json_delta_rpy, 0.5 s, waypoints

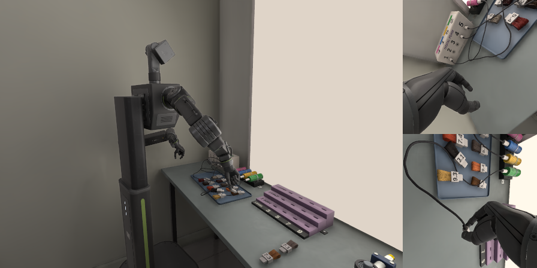R 226 -416 111, -38 -53 -76, 81 20 -54, 3, tips 12 28 104, 14 49 106, 6 38 53, -8 36 47, -18 35 43. L 283 161 121, -11 33 -94, -95 24 20, 14, tips 13 -20 105, 13 -58 105, 6 -37 63, -9 -34 55, -18 -33 49. Base. Camera -474 -1055 574, 61 77 -19, 78 -63 -2

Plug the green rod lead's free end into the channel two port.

{"right": {"position": {"x": 83.0, "y": 72.3, "z": 92.5}, "rotation": {"roll": 10.1, "pitch": 0.9, "yaw": 34.4}, "grip": 0.00, "thumb": {"thumb_x": 2.1, "thumb_y": 13.8, "thumb_z": -4.3}, "index": {"index_x": 1.9, "index_y": -14.6, "index_z": -5.6}, "middle": {"middle_x": 0.0, "middle_y": 0.0, "middle_z": -0.1}, "ring": {"ring_x": -0.1, "ring_y": 0.0, "ring_z": 0.4}, "little": {"little_x": 0.3, "little_y": 0.0, "little_z": -0.1}}, "left": {"position": {"x": 0.1, "y": 0.0, "z": -0.1}, "grip": 0.17, "thumb": {"thumb_x": 0.1, "thumb_y": -0.1, "thumb_z": 0.0}, "index": {"index_x": 0.0, "index_y": 0.3, "index_z": -0.1}, "middle": {"middle_x": -0.1, "middle_y": 0.8, "middle_z": -0.5}, "ring": {"ring_x": 0.0, "ring_y": -0.3, "ring_z": -0.4}, "little": {"little_x": 0.7, "little_y": -0.1, "little_z": -0.7}}}
